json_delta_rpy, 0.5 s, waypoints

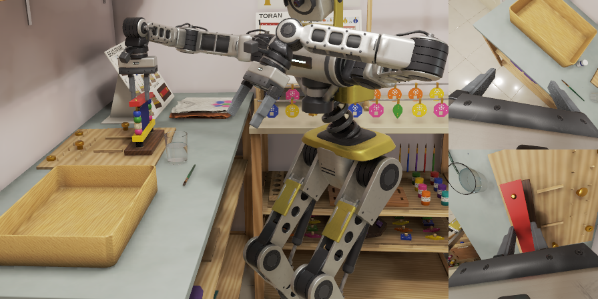R 419 -377 172, 1 1 -100, 78 -63 0, 31. L 462 227 237, 58 -11 -81, -18 -98 0, 110. Base. Camera 1240 1313 591, -53 -79 -31, -83 56 -4

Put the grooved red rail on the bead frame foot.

{"right": {"position": {"x": 1.2, "y": -0.1, "z": -10.8}, "rotation": {"roll": -0.4, "pitch": 0.4, "yaw": 0.0}, "grip": 0.00}, "left": {"position": {"x": 0.8, "y": -0.1, "z": -0.7}, "rotation": {"roll": 0.0, "pitch": 0.1, "yaw": 0.0}}}
